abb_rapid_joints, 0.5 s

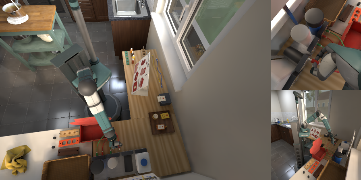R joints 24 44 105 11 118, 601 -222 941, 71 26 -65, -43 -58 -69, 2, tips 17 34 106, 18 57 108, 6 45 63. Torso joints 736. Base. Camera 661 -209 2037, -23 38 -89, 78 62 6
MoveAbsJ [24.5,44.1,105.0,10.8,118.3], vmax, fine, tool0;
g_MoveTo 2.1;
Set_thumb [17.5,34.0,106.1];
Set_index [18.4,57.2,107.8];
Set_middle [6.4,45.1,62.6];
Set_torso [736.2];
Set_base [0.0,0.0,0.0];

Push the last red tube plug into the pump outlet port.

MoveAbsJ [21.4,61.9,93.3,8.6,124.8], vmax, fine, tool0;
g_MoveTo 0.0;
Set_thumb [18.5,43.6,101.0];
Set_index [20.5,47.6,102.6];
Set_middle [6.4,44.9,63.2];
Set_base [0.2,0.0,0.0];
